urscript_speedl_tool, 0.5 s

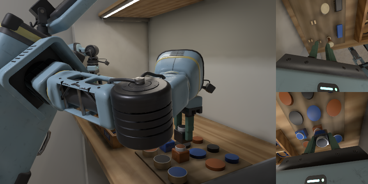R 129 253 611, 0 100 0, 42 0 -91, 41. L -276 203 1299, -1 100 0, -3 0 -100, 24. Base. Camera 358, -1 19 98, 100 4 0

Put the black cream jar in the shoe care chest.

speedl(in_tool([-0.004, -0.238, -0.010, 0.00, 0.00, 0.00]), a=5) # right
rq_move(185) # right
speedl(in_tool([0.000, 0.000, 0.000, 0.00, 0.00, 0.00]), a=5) # left
rq_move(199) # left
set_base([0.000, 0.000, 0.000])
